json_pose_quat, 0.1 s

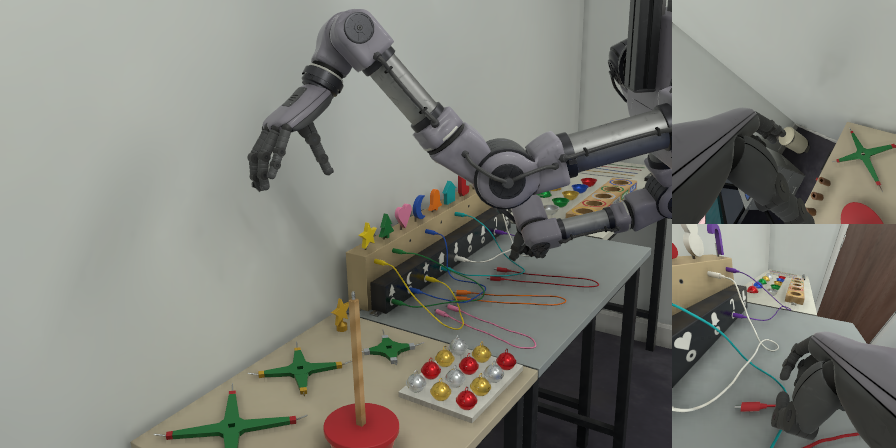R 233 -481 45, 32 -28 -90, -69 -73 -2, 6, tips 15 32 108, 22 62 110, 5 44 74, -11 40 66, -27 38 59. L 694 238 497, -6 9 -99, -86 -51 0, 96, tips 15 12 123, 26 -105 124, 5 -106 125, -16 -106 122, -40 -102 103. Base. Camera 516 1330 806, 10 -94 -34, -99 -8 -6
{"right": {"position": [0.233, -0.481, 0.045], "rotation": [0.072, 0.906, -0.362, 0.208], "gripper": 0.006, "thumb": [0.015, 0.032, 0.108], "index": [0.022, 0.062, 0.110], "middle": [0.005, 0.044, 0.074], "ring": [-0.011, 0.040, 0.066], "little": [-0.027, 0.038, 0.059]}, "left": {"position": [0.694, 0.238, 0.497], "rotation": [0.024, -0.869, 0.492, 0.047], "gripper": 0.096, "thumb": [0.015, 0.012, 0.123], "index": [0.026, -0.105, 0.124], "middle": [0.005, -0.106, 0.125], "ring": [-0.016, -0.106, 0.122], "little": [-0.040, -0.102, 0.103]}, "base": [0.000, 0.000, 0.000]}

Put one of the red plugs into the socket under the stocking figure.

{"right": {"position": [0.234, -0.478, 0.027], "rotation": [0.072, 0.910, -0.346, 0.218], "gripper": 0.007, "thumb": [0.015, 0.032, 0.109], "index": [0.022, 0.061, 0.109]}, "left": {"position": [0.694, 0.237, 0.497]}}
